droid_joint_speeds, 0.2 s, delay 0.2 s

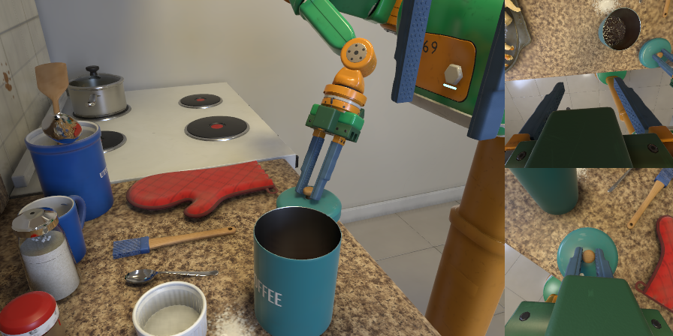R joints 110 14 -125 131 -131 57 -77, 343 2 91, 45 25 -86, 49 -87 0, 20. L joints -30 139 48 77 129 -103 24, 357 250 316, 0 0 -100, 0 -100 0, 80. Torso joints 893. Camera 587 486 411, -26 -85 -46, -96 29 -1

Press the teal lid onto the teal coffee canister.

[0.46, -0.18, 0.49, -0.71, 1.31, -0.01, -0.96, 1.00, -0.02, -0.10, -0.07, -0.20, -0.13, -0.08, -0.28, 0.00, 0.000]
